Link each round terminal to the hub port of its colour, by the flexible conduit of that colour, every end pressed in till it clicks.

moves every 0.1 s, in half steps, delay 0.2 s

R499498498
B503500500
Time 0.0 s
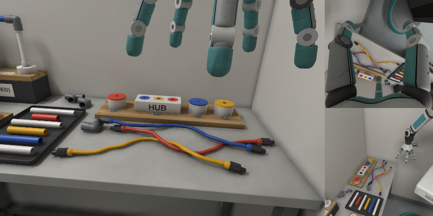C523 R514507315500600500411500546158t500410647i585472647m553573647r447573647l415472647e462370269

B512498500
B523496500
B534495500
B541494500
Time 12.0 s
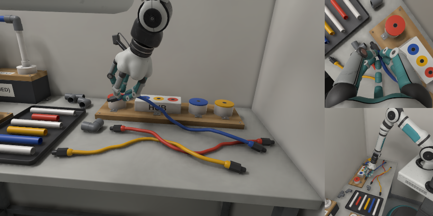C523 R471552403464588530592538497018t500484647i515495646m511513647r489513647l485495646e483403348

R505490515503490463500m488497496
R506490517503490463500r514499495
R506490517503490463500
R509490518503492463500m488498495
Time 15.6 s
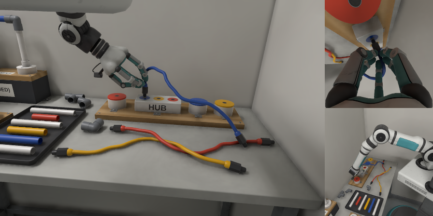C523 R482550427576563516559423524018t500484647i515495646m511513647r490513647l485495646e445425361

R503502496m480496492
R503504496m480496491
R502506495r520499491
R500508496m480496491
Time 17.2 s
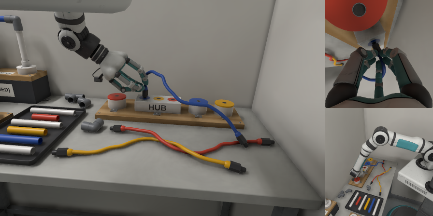C523 R482553426577562518558422522019t500484647i515495646m510515647r490515647l485495646e444428362

R502500495493502532500r522493490
R504502494493502537500
R504504494493502541500m479490488r522493489
R504506494493500541500
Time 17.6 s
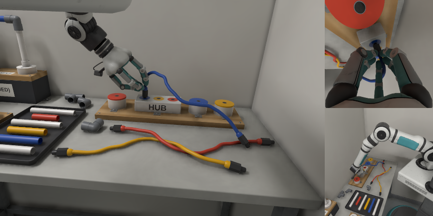C523 R482553426565574515571433524019t500484647i515495646m510515647r490515647l485495646e448423361

R505510496493500541500r522492489
R506516493493500541500m479490488
R506520493492500539500m479490488r522492489
R505522491493502532500m479490488
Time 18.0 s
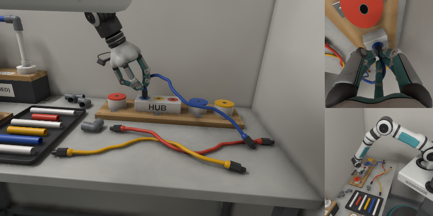C523 R482553426542590511586456526018t500484647i515495646m510514647r490514647l485495646e456415358

R503528492496502520500r522493490
R499530489497504508500
R497534488497508504500
R497534488497510504500m478492490
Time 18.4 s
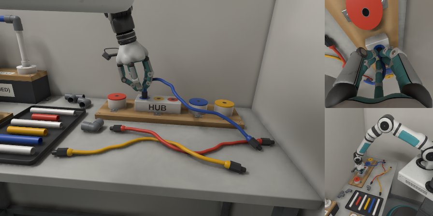C523 R482554426527596508593472525016t500484647i515495646m511512645r491512645l485495646e463414358

R497536488495512504500r521495492
R498538486495512504500m477492490
R498538486m477492491r520495493
hold
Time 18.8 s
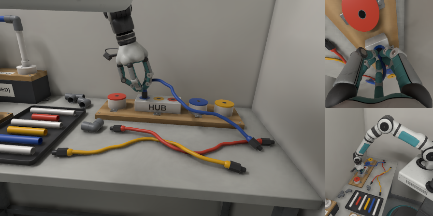C523 R482555427528596507594472519016t500484647i515495646m511512645r491512645l485495646e463415358

Rm477492491
hold
Rm476492490
hold
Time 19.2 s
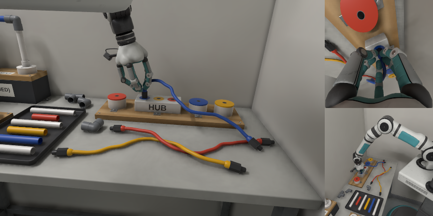C523 R482555427528596507594471517017t500484647i515495646m510513646r491513646l485495646e463416359

R498534487t500498500i502500500m477493490r518496493l498500500
R500524491t500495500i505498500m480496491r516499494l495498500
R500514496t500492500i508497500m482500492r513503494l492497500
R503510496t500491500i509497500m485503493r511506495l491497500
R502506495m486504494r510507496
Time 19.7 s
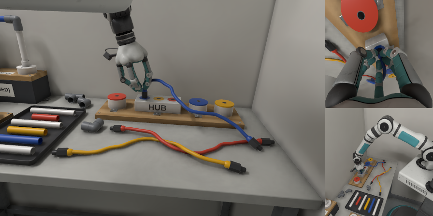C523 R482554427528596506594471517019t500482647i517495646m510514646r491514646l483495646e462416358

Rm488503495r510506497
Rm490503496r509506498
Rm491502497r508505499
Rm492502497r507505499
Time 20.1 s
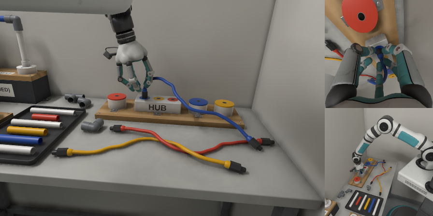C523 R481554427527596505595473517031t500473647i525492646m509519644r489519644l475492646e463415358

Rm493501498r506505500
Rm494501499r505504501
Rm494501500r504504502
R497502493t500499500i501500500m496502500r502505502l499500500
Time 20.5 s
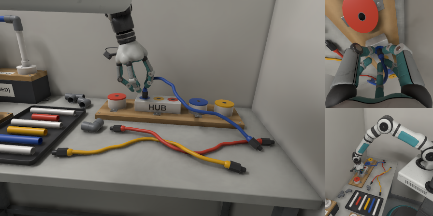C523 R481554427526596505595473517034t500473647i526491646m510522644r490521644l474491646e463415358

R474498488m497502500r501505502
R453494480498498501500m498501500r500505501
R448490465494488501500m498498500r500503501
R459490451490478498500m498492498r499499500
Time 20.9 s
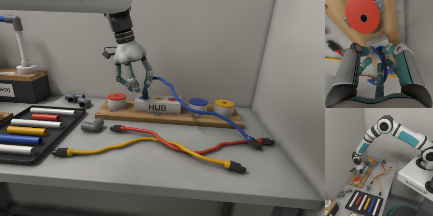C523 R479554426526596505595473517040t500472647i526491646m511526646r488524646l474491646e462414358

R488492446488472494500m503496500r496497500
R514498445487470491500m506498501r496496500
R525502446485468492500r497497500
R526500448486466493500
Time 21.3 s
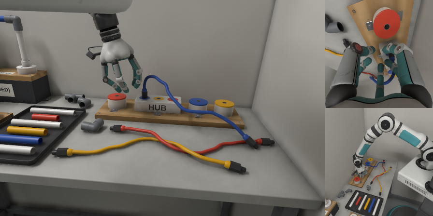C523 R472552417528596503591472532039t500472647i527491646m511523646r487526647l474491646e457409355

R529500449486466493500r499499500
R533502449486468493500
R539504451486468493500
R542504454484468494500
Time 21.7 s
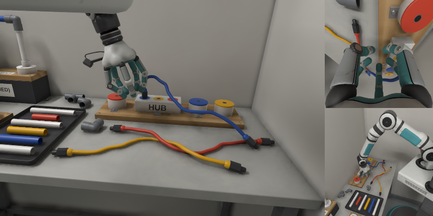C523 R477553407533594501578472556040t500472647i527491646m516522647r484523647l474491646e458406353

R548502455484468494500
R553502457484468494500
R559504457484466494500
R564506457485466496500
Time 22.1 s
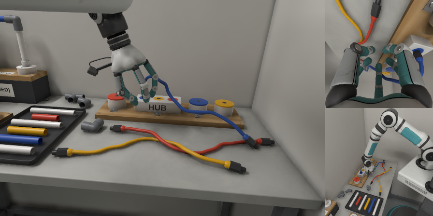C523 R487554397538593499561476576040t500472647i527491646m516522647r483523647l474491646e462404352

R568506457485468496500
R571504458483468497500
R573506457483468497500
R574506456484468499500
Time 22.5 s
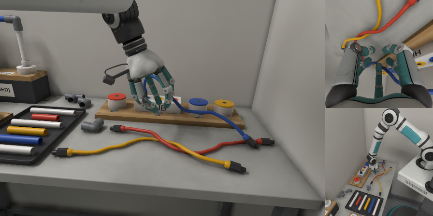C523 R500555389541591498539485591040t500472647i527491646m516522647r483523647l474491646e470403351

R576506455484468499500
R578504454484468499500
R579506456486466498500
R580506462487466500500
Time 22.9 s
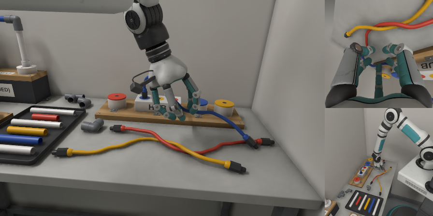C523 R516556380543590497516496599040t500472647i527491646m516522647r483523647l474491646e480404349

R579506471487466500500
R581506484488466497500
R579506498491466495500
R574504512493466494500
